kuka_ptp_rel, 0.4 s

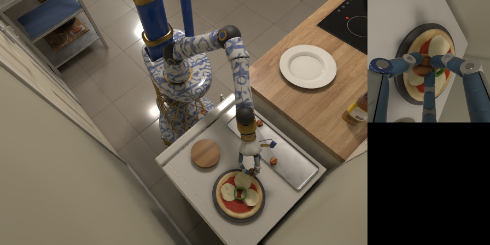R joints -46 52 -60 90 65 21 27, 740 20 90, 70 -21 -68, 22 -84 49, 20, tips 0 -19 147, 10 6 144, -19 13 147. Torso joints 462. Base. Camera 869 -254 1135, -42 11 -90, 47 88 -11

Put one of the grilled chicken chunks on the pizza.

PTP_REL {A1 15.03, A2 7.67, A3 4.45, A4 -18.80, A5 -0.20, A6 6.40, A7 -0.33}
GRIP(5.2)
